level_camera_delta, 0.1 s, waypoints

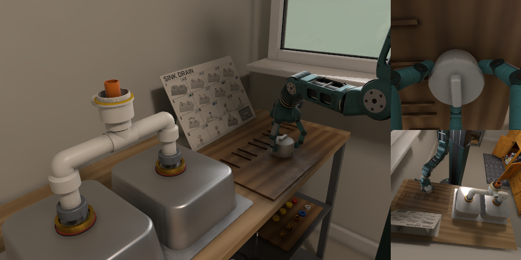R 283 506 941, 0 100 0, 24 0 -97, 71, tips 0 -43 152, 38 22 152, -38 22 152. Base. Camera 553, -2 43 90, 100 4 0

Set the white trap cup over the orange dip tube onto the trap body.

R484454488500500500485t500518495i478487493m522487493 B500500499
